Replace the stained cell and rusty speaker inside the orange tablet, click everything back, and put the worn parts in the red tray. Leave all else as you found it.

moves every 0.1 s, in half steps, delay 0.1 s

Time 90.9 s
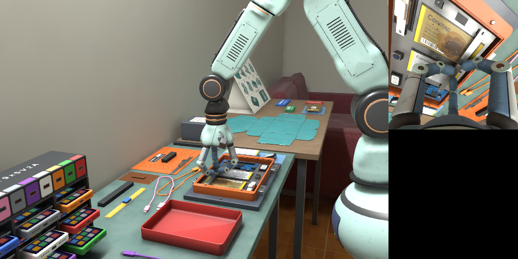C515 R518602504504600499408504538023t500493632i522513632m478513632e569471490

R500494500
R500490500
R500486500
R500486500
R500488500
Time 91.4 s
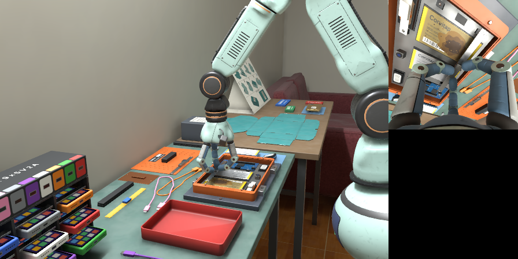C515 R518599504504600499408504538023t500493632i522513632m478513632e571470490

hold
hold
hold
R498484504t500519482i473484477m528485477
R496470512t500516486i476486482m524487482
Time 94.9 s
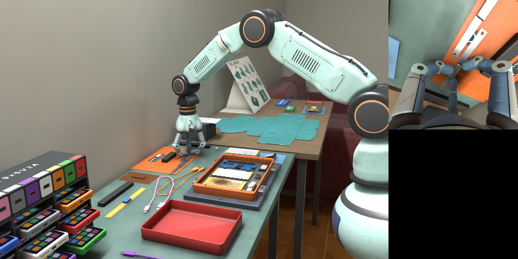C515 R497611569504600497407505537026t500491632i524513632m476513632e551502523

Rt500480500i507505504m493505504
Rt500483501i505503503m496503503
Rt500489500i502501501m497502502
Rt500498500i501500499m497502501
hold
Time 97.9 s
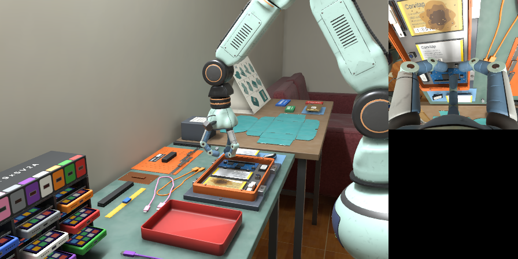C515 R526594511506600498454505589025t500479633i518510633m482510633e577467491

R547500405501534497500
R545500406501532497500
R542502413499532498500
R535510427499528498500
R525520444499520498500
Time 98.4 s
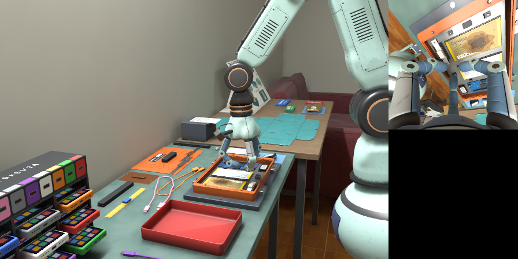C515 R538595486507600497484504599025t500479633i518510633m482511633e586463484

R515528468499510498500
R505530487499504498500
R501518497
hold
hold
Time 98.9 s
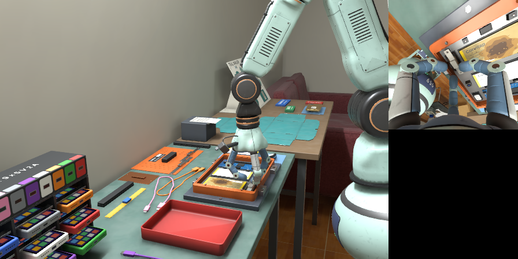C515 R539600483508600497487504599025t500479633i518510633m482511633e582464483

R498510501
R496520501
R497522499
R499518498
R500510500
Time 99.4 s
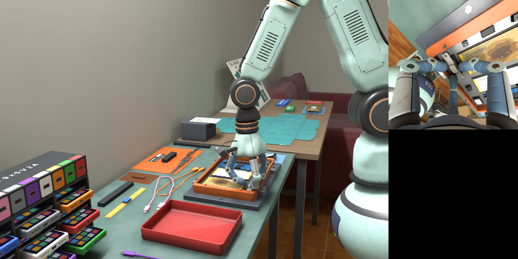C515 R539604483508600497487504599025t500479633i518510633m482511633e577466484

hold
hold
Rt500506500i495498500m504497500
hold
Rt500505500i495497500m504497500
Rt500499500i495497500m500499500
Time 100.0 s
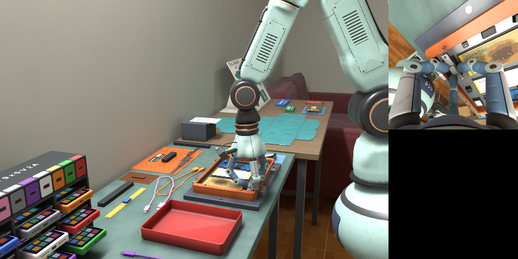C515 R539604483508600497487504599017t500484633i513508633m485509634e577466484

R500504500i495497500
Ri495497500
Rt500504498i495497496m506496496
Ri496498496
hold
hold
Rm505497497
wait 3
R500500500
hold
R500498500
hold
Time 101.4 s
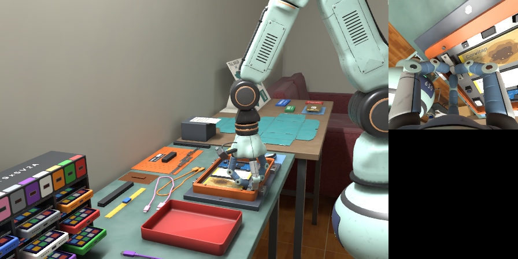C515 R539604483508600497487504599014t500484632i510506632m485509632e577466484

hold
Ri495497496m506496497
R500498500t500504498
Rt500505497i494496495m507495496
hold
R500498500t500506496i492495494m509494494
hold
R500496500t500507495i491495493m510494493
hold
Rt500508495i490494492m511493492
Rt500509494i489493491m512492491
hold
R500494500t500510493i488493490m513492490
Ri487492489m514491489
hold
Rt500511492i486492488m515490488
R502494499t500512491i485491487m516490487
hold
R500492500t500513490i484491485m517489485
hold
Ri483490484m518489484
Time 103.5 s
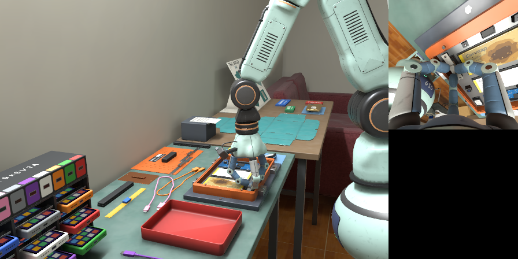C515 R539603483508600497487504599014t500484633i510506633m486509633e579466484

R500500500t500514490i482490484m519488484
Rt500515489i482489483m520488483
hold
R500498500t500516488i481489482m521487482
Ri480488481m521487481
Rt500516487i480488480m522487480
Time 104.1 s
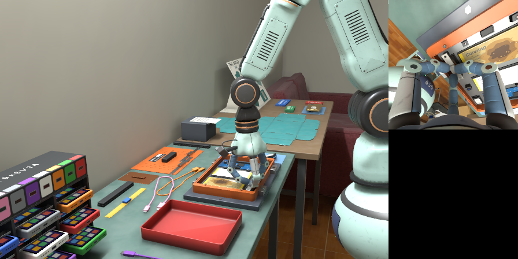C515 R539603483508600497487504599014t500484633i510506633m486509633e579465484

hold
R500498500t500517486i479488479m523486478
Rt500518486i478487478
Rt500518485m524485477
Rt500519485i477487477m524485476
hold
R500498500t500520483i476486475m525485474
hold
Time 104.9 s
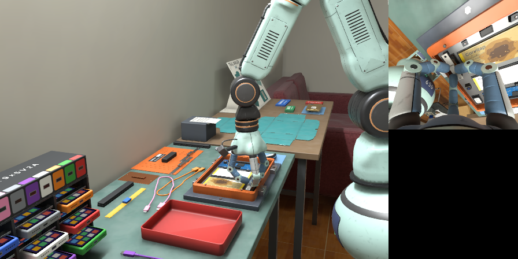C515 R539602483508600497487504599014t500484633i510506633m486509633e579465484

Ri475486474m526484473
R502498499
R502496499t500521482i475485472m527484471
R500494500
R500490500t500522481i474485471m528483470
R500488500t500522480i473484470m528483469
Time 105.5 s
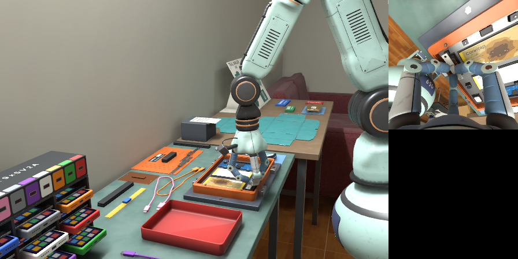C515 R539601483508600497487504599014t500484633i510506633m486509633e581465484

R500486500
R500488500t500523479i473484468m529482467
R500492500
Ri472484467m530482466
hold
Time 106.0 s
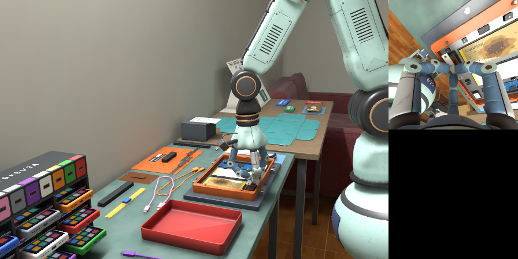C515 R539598483508600497487504599014t500484633i510506633m486509633e583464483

hold
R497486502t500521482i475485473m527484472
R491472508t500518485i478487478m523486477
R468472527t500515488i481489483m520487482
R444482546t500513489i483490485m518488484
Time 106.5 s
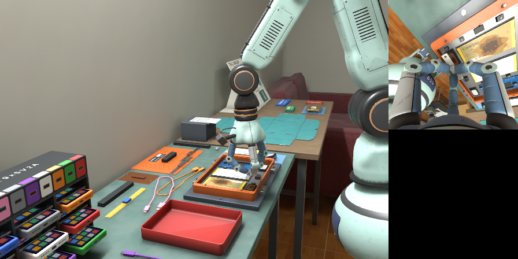C515 R534593487508600497487504599014t500484633i510506633m486509633e585463483

R427494560t500512490i485491487m517489486
R420498567502498499500t500511491i486492488m516490487
R420500567t500511492i487492489m515491488
R418500568i487493490
R420500567t500510493m514491489
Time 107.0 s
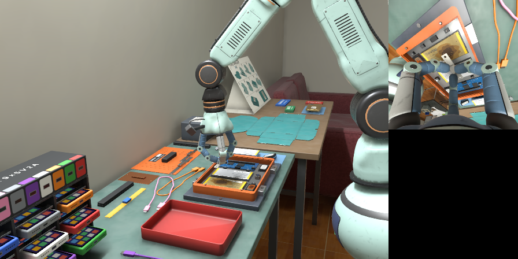C515 R512593505509600497486504599014t500484633i510506633m486509633e570470489

R419500565i488493491
R417500566m513492489
R418502568
R420502567i489494491
R420500567504500502500m513492490
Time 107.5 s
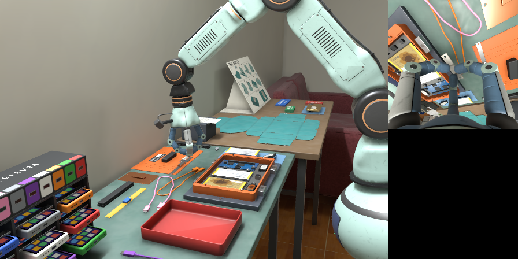C515 R492593522509600497486504599014t500484633i510506633m486509633e555483498

R419500565504498502500
R420502564
R432514556
R447528543
R468542527
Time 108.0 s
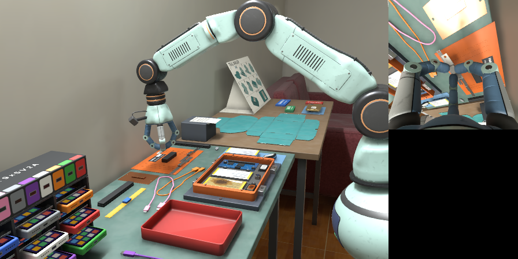C515 R472597538509600498485503599014t500484633i510506633m486509633e542501506

R483548514
R492544506
R497534502
R500520500
hold
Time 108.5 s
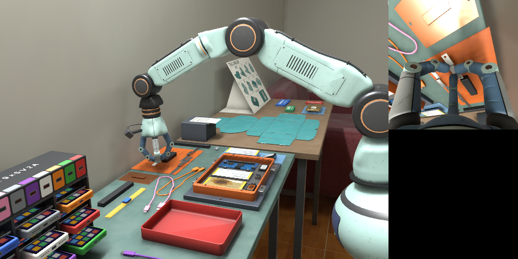C515 R471606539508600498485503599014t500484633i510506633m486509633e538508508

hold
hold
R498512501
R497524502
R498524501
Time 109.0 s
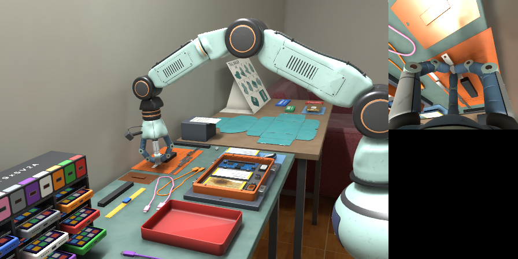C515 R471609539508600498485503599014t500484633i510506633m486509633e538509509

R500518500t500507495i492495494m510493493
R500508500t500502498i497498498m504498498
R500504500t500499500i501501500m499501500
Rt500497500i503502500m497502500
Rt500495500i505503500m495503500
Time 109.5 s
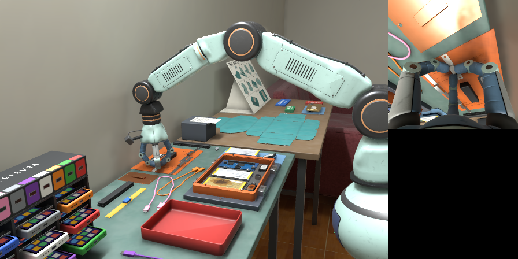C515 R471611539508600499485503599017t500482632i511507632m484509633e537510509

Rt500491500i510506500m492505500
Rt500495500m496502500
Rt500498500
hold
Rt500501500
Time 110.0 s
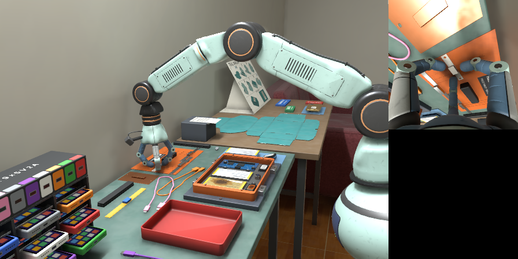C515 R471611539508600499485503599032t500476632i521512632m479512633e537510509

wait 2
R500482500
R500464500
R500440500
R500428500
R500436500
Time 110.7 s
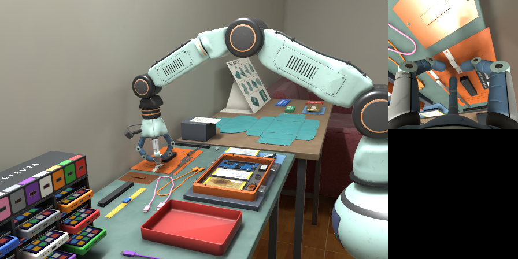C515 R471599539508600499485502599032t500477632i521512632m479512633e540505508

R501458502
R500478500
hold
hold
R500500500
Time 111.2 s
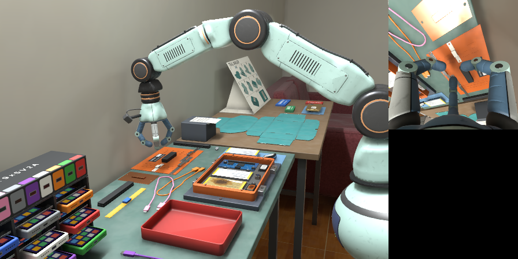C515 R471593539508600499485503599032t500477633i521512633m479512633e541503507

Rt500500501i500500501
Rt500493506i506503506m495503505
Rt500478513i521512514m479512514
Rt500456515i535520515m464520515
Rt500456508i541524507m458524507
Rt500465500i531518500m469518500
hold
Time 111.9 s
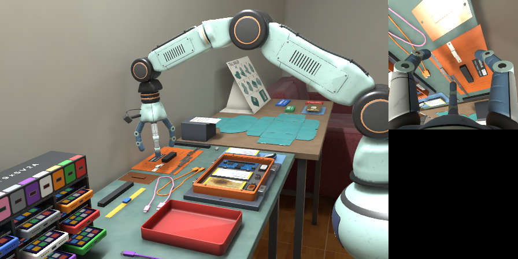C515 R471593539508600499485503599134t500425648i565538648m434538648e541503507

Rm495503498
hold
Rt500505500i495497500m505497500
R502492499t500513500i490494500m510494500
R505484497500498500500i491495500m510494500
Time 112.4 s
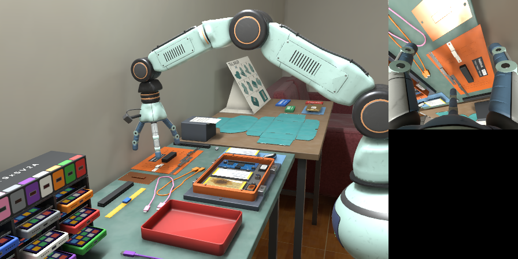C515 R471593539508600499485503599135t500425647i565538647m435537647e541502507

R515486487500492500500t500509499i491495499m509495499
R527492476499486498500t500506499i491495499m509495499
R540496466497482499500t500505500i491495500m510494500
R548498460497478499500t500506500i490494500m511494500
R551500458497474499500t500507500i489494500m511494500
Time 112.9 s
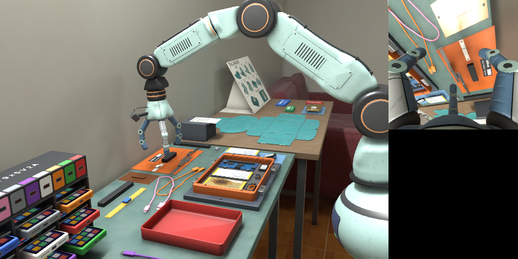C515 R479591532508600498472504596104t500437647i551529647m450528647e547492503

R551500458497474499500t500508500i490494500m511494500
R549500459497476499500t500508500i490494500m511494500
R551500458497474499500t500508500i490494500m509495500
R550500456496474501500t500508500i496498500m504497500
R550498456494476499500t500508500i496498500m503498500
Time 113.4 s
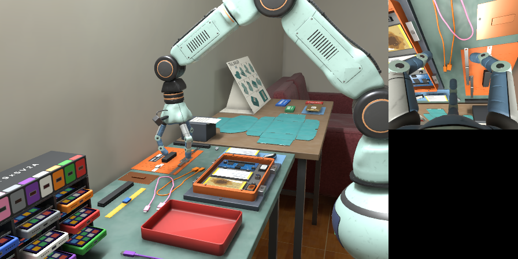C515 R493591521508600498449506586073t500450647i537521647m464521646e557481497

R550498456496476498500t500504500i499499500m501499500
R549500459497476499500t500510498i484491496m515491496
R551500458497474499500t500504500i498499500m501500500
R550500456497474499500t500505501
R550500456497474499500
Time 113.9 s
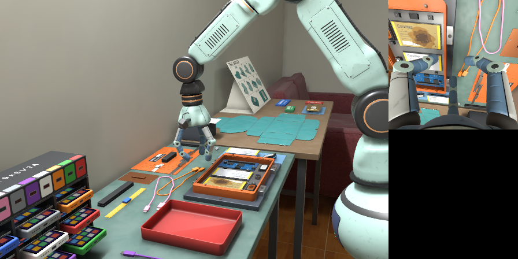C515 R508591508509600497429508570061t500459647i532519646m468519646e566473492

R551500458497476499500t500502500
R551500458494476499500
R551500458494476499500
R550500456497474499500m499500500
R550500456497474499500
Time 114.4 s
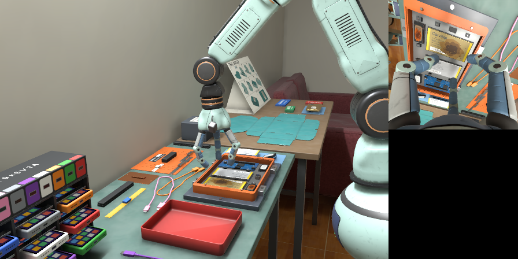C515 R521591497509600497416510553062t500461646i534519647m466520646e576467487

R546504461496478501500
R541510467497482499500
R527520476497486499500
R514528485497492499500
R507528493499496498500
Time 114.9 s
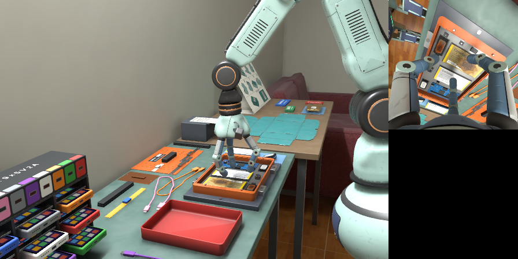C515 R530595489510599496408511539062t500461646i534519647m466519646e579465485

R503522498
R500512500
hold
hold
hold
R500510500
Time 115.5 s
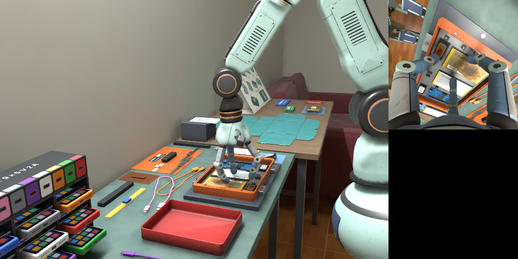C515 R530598489510599496408511538062t500461646i534519647m466519646e577466485

R500520500
R499522498500498500500
R499518498
hold
hold
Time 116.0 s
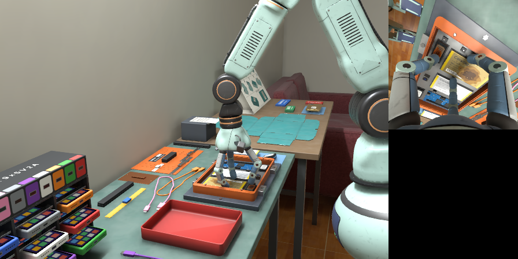C515 R530602489510599496408511537062t500461646i534519647m466520646e573468486

R500500500
Rt500511500i491495500m510495500
Rt500510498i487492497m513493497
Rt500514496i482489494m518490494
Rt500510496i482491493m519490493
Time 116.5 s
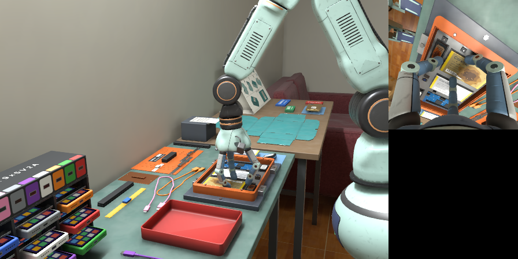C515 R530602489510599496408511537049t500472645i530516647m468516647e573468486

Rt500508498i481491493m520490493
Rt500504499i480491493m521491493
Rt500503499i479491492m522490492
Rt500502499i478490491m523490491
Rt500502499i477490491m524489491
Rt500502499i476489490m525489490
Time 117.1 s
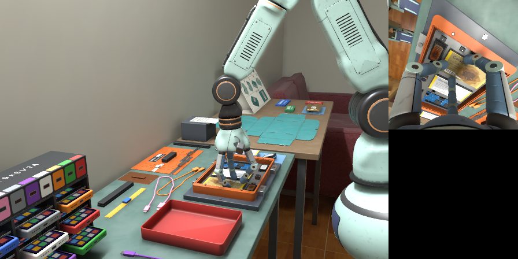C515 R529602489509599496408510537041t500482641i529513646m468514646e573468486

Rt500503499i475489489m526489489
Rt500503499i474489489m527488489
Rt500503499i473488488m528488488
Ri472488487m529487487
Rt500502499i471487486m530487486
Rt500502499m531487486
Rt500503499i470487485m532486485
Rt500503499i469486484m533486484
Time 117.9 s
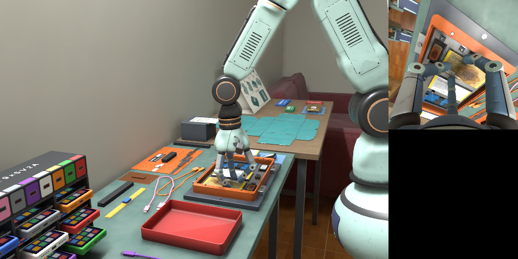C515 R529602489509599496408510537038t500487639i529512646m468513646e573468486

Rt500502499i468486483m534485483
Rt500502498i467486482m535485482
Ri466485481m536485481
Rt500502499i465485481
R508502497t500499501i467486483m535486483
Rm534486483
R506502498t500497502i469488485m533488485
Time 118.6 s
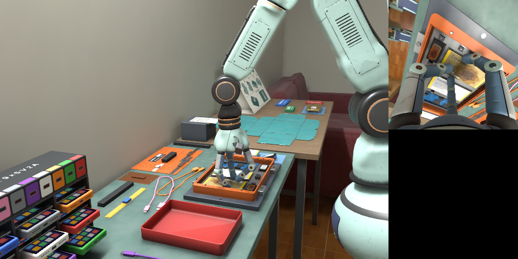C515 R529602490509600496408510537035t500489638i530511646m468512646e573468486

R502502499t500497502i470489486m531489486
R502502499t500497502i472490487m530490487
R500502500t500497501i473492488m528492488
R502502499501500504500t500497501i475493490m527493490
R503502498503500512500t500486507i496502501m506501501
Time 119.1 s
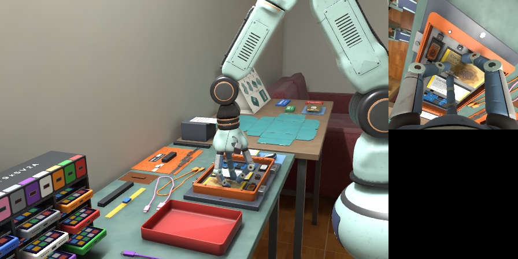C515 R528602490507600497408507537037t500484641i530508646m468509646e573469486

R506504498507500517500t500487506i495504501m507502501
R504504499508500519500m509502500
R502506499505500514500t500501502i495507500m504507500
R498508501502500506500t500500502i496505499
R494508502t500500502m503505499
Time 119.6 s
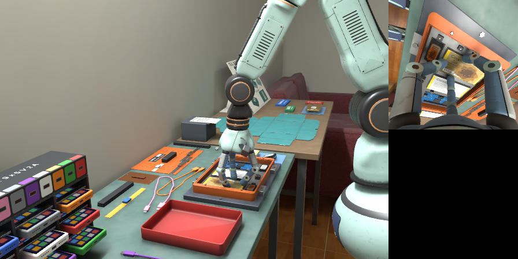C515 R529602490496600501407496538043t500479645i530513648m469514648e578466485

Rt500502500i486496496m514496496
R492508503t500518491i466484483m534484483
R492510503502500503500t500532480i452476465m549475465
R497508502t500530478i449477457m553476457
Rt500514490i449481459m553480459
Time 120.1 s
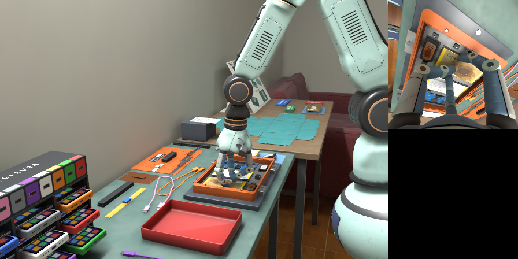C515 R526602490494600502408494538030t500507628i529503646m468504646e577466485

R509506499t500499503
Rt500491509i451487463m551486463
R512504497t500490508i455490470m547489470
Rt500472516i490506501m513504501
R502500499500500500500i488507501m515505501
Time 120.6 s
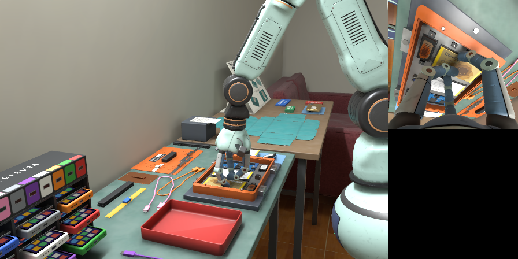C515 R526602491494600502408494538027t500496638i529502646m468504646e577466485

Ri487506501m517504500
Ri485505499m519503498
Rt500496500i483505497m521504496
Rt500495500i482506496m523504495
Rt500496500i480506495m524505494
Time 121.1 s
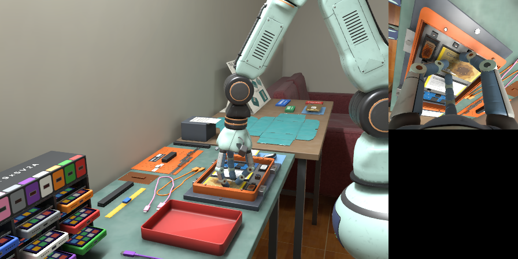C515 R527602490494600503408494538038t500480645i529505649m469505649e578466485

R497504499t500497501i478506495m526505493
R500502500499500498500i476507494m528505492
R500500500i475506493m530505491
R498498501i473506491m531504489
Rt500499501i471505490m533503488
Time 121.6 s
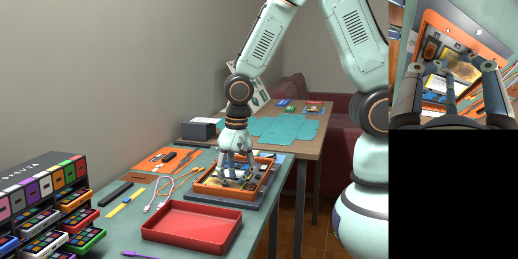C515 R528602490496600502407495538040t500478646i530509649m470509650e578466485

R496494501i468505489m535503487
Ri466505488m537503485
R493492500i465504487m538503484
Rt500499501i463504485m540502482
R492490503t500497501i463505484m540503481
R492492503t500484500i472511486m531509483
R491496501t500475500i477515487m526513485
R491500501t500475500i477515487m525514486
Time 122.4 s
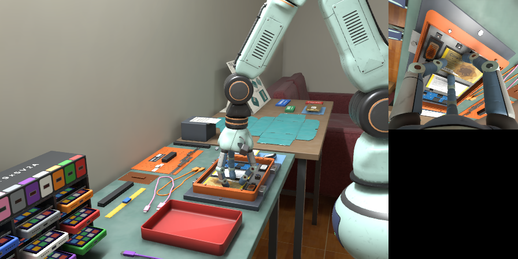C515 R528601490496600502407496538040t500470647i524515646m479516645e578466485

Rt500491499i509506501m488506503
R503504501497500495500t500499500i523497508m476500510
R506502498494500485500i523495508m476498509
R504498499493500483500t500499501i515496504
R502496499495500489500t500501501m492497502
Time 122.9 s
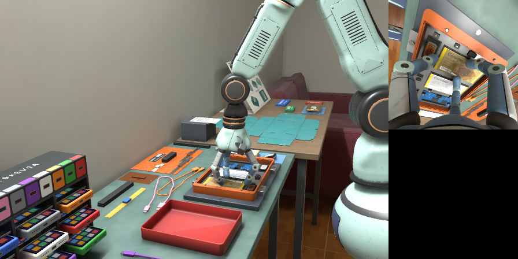C515 R528602490502600499407502538061t500458646i530521646m471523646e575467485

R500494500497500492500
R498492501t500502500m498498500
R498488501499500498500
R500486500
R500488500
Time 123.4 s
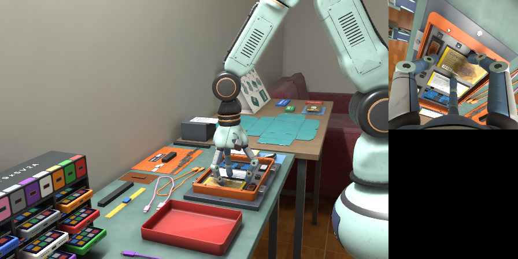C515 R528599490507600497408508538064t500460647i534520646m466520647e576467485

hold
hold
Ri500499500
R505500497501500497500
R509498496499500496500
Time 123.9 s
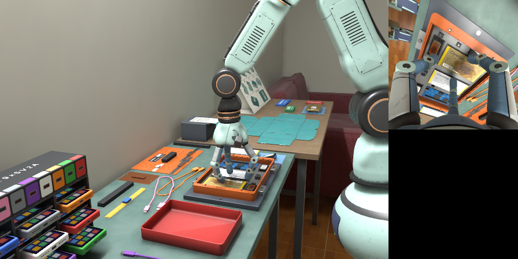C515 R528598490508600497408508538063t500460647i534520646m466520647e577467485

R511498495499500496500
R509498496498500497500
hold
R502500499
R502500499
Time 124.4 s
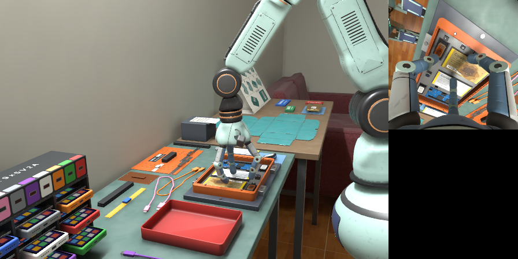C515 R530598489510599496408511538063t500460647i534520646m466520647e577466485

hold
hold
hold
R500512500
R501522502502500499500
R501522502
